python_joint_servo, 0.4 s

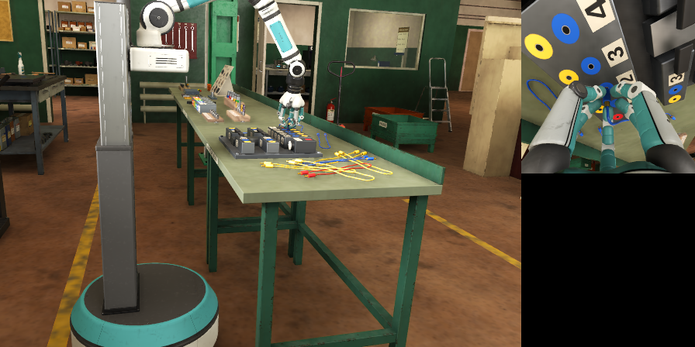R joints -3 56 92 24 34 -117, 622 91 958, -1 23 -97, -17 96 23, 23, tips 0 -19 146, 19 -6 146, 12 15 146, -12 15 146, -18 -6 146. Torso joints 893. Base. Camera -3 -1737 1259, 26 93 -26, 97 -26 4
arm.servo_j([-0.058, 0.976, 1.604, 0.424, 0.595, -2.040])
arm.gripper.move(0.023)
arm.move_thumb(0.000, -0.019, 0.146)
arm.move_index(0.019, -0.006, 0.146)
arm.move_middle(0.012, 0.015, 0.146)
arm.move_ring(-0.012, 0.015, 0.146)
arm.move_little(-0.018, -0.006, 0.146)
torso.move(0.893)
base.move(0.000, 0.000, 0.000)

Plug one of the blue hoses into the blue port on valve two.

arm.servo_j([-0.154, 0.936, 1.609, 0.030, 0.592, -1.611])
arm.gripper.move(0.021)
arm.move_index(0.017, -0.005, 0.147)
arm.move_ring(-0.011, 0.015, 0.146)
